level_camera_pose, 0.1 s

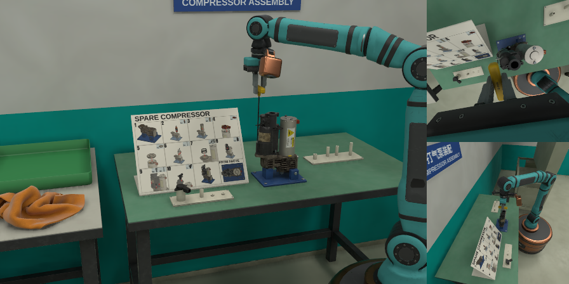R 168 344 1596, 0 100 0, 96 0 28, 17. Camera 1444, 0 32 95, 100 0 0
R542586649500600500596500528017

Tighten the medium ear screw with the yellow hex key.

R542587649500600500596500527000
